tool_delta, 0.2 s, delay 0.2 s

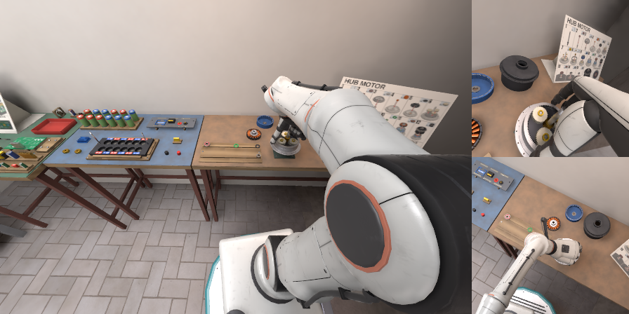R 235 481 543, -7 99 13, 93 1 37, 80, tips 22 -2 178, 21 134 180, 9 64 89, -14 61 79, -31 59 73. Base. Head -9 49. Camera 1415, 0 75 66, 100 0 0

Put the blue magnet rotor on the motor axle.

R503500484500500500507t499494499i500507499m500498509r500498505l500497506 B500500500
